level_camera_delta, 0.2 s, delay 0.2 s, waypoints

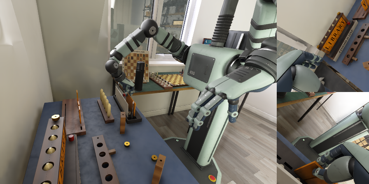R -25 365 759, 3 100 0, 95 -3 31, 0, tips 12 32 105, 20 44 106, 5 45 104, -8 37 47. L 170 154 240, -1 100 0, 98 1 17, 81, tips 13 10 103, 18 -89 104, 3 -89 105, -11 -90 102. Base. Camera 463, 4 41 91, 99 -10 0

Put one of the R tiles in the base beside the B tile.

R500500498500500500501t500500500i500500500m500500500r500500500 L500500500 B500500500
